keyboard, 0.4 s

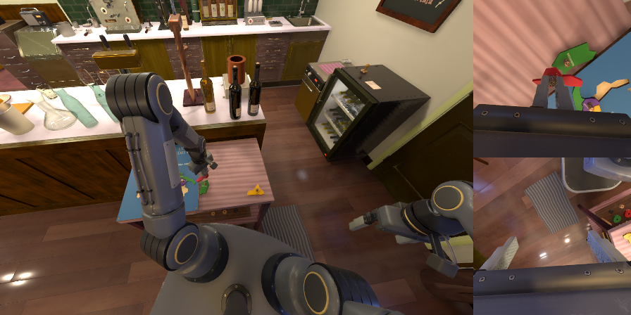R 390 478 89, 0 100 0, -96 0 28, 110. L -163 690 406, 0 100 0, -66 0 -75, 10. Base. Camera 765, 0 81 59, 100 0 0

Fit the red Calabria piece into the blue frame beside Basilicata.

R> a1 L> a80 f2 s50 q26 x4
